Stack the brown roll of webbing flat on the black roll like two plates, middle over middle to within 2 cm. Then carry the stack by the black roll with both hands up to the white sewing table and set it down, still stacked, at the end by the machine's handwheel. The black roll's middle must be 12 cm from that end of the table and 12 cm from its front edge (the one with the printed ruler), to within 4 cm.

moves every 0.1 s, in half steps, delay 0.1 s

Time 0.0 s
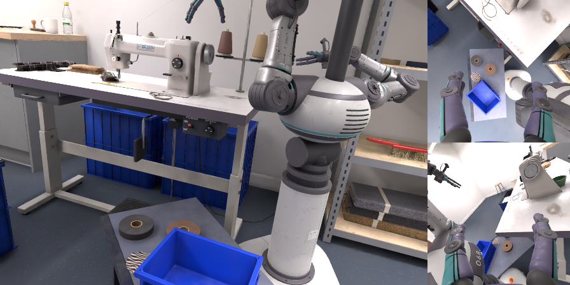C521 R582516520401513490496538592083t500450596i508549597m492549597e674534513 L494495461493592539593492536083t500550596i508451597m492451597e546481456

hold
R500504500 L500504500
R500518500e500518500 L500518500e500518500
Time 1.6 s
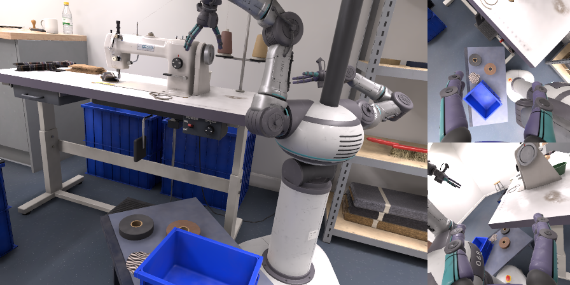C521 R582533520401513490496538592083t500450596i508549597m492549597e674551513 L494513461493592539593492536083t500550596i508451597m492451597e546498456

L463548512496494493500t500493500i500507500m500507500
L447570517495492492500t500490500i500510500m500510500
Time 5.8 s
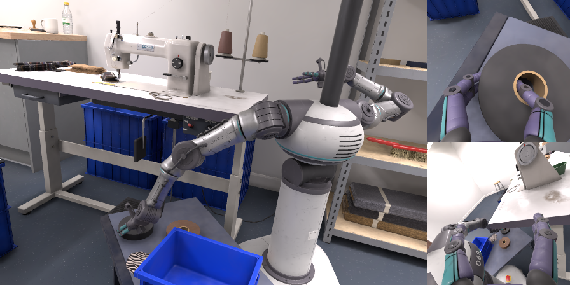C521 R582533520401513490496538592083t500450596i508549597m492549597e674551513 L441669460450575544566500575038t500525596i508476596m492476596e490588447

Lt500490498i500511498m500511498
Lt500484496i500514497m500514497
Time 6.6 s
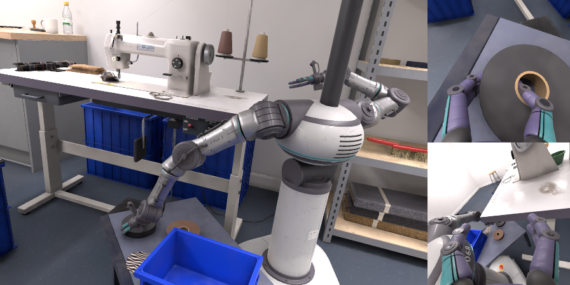C521 R579541523405528490500534594074t500457596i508542597m492542597e672548516 L443669464452574547570500571034t500525596i508480597m492479597e490589448

R472586520516492469500t500503500 L532502546500518500500t500489498i500511498
R474596514515490472500i500500499m500500499 L538502552500520500500t500490498m500511498
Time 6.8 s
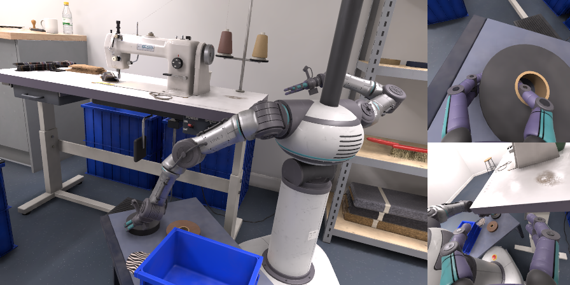C521 R576549526409540489501528596070t500458596i508540597m492540597e669545519 L445669469454574550574500567034t500525596i508480597m492479597e490588450

R478602509514488477500t500507501i500495501m500495501 L542502556499522498500i500510498
R479606501513484483500t500499500i500500499m500500499 L547502556499524498500
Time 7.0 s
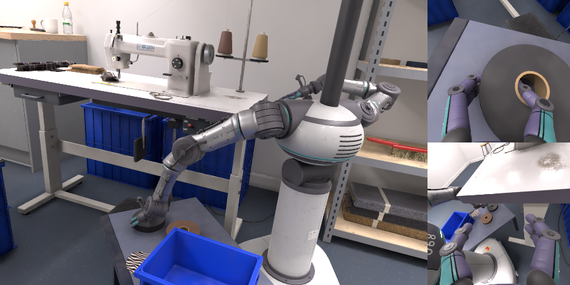C521 R574560527414550488500523597068t500460596i508539597m492539597e666543522 L449669474458574553579500562034t500525596i508479597m492479597e490587452

R482606495510484486500t500501500i500498500m500498500e470512531 L550502553500524500500
R483606487511484491500t500498499i500501499m500501499e468516532 L554502551502524499500
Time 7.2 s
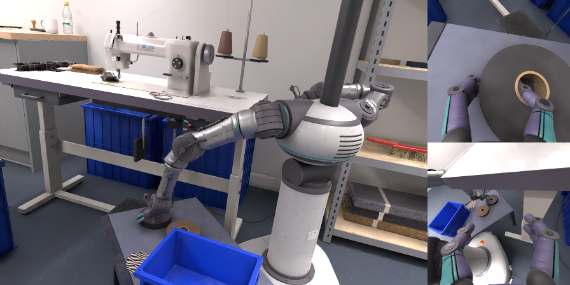C521 R572572527418555485495519598064t500462597i508537597m492537597e663543525 L454669480463574556584500554034t500525596i508479597m492479597e489585455

R482606483510482494500i500501500m500501500e460518535 L554502548500524500500m500511498
R482606478507482496500e450520537 L558502544500526500500t500491499
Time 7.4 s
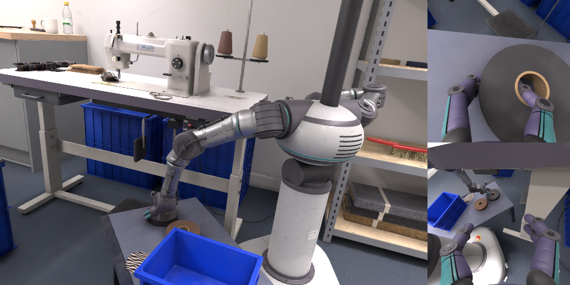C521 R570583525420558483489515598065t500461596i508538597m492538597e659545528 L460669485468574560588500547034t500525596i508479597m492479597e490584458

R481602477506484498500e443520536 L561502540499526498500
R481592474506486498500e443520534 L564500533499526498500
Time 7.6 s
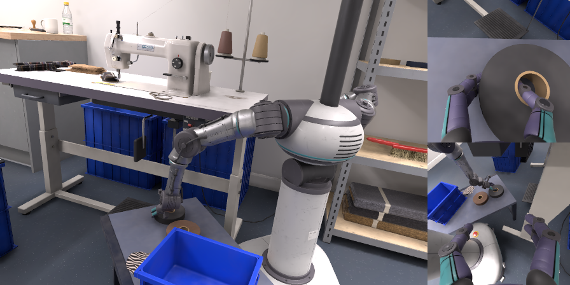C521 R568594523422559479483513598067t500460596i508538597m492538597e654547532 L466669490474574562592500538034t500525596i508479597m492479597e490583460

R483582473504488500500e451538527 L565502528500526500500
R478582469504488500500 L567502519500528500500
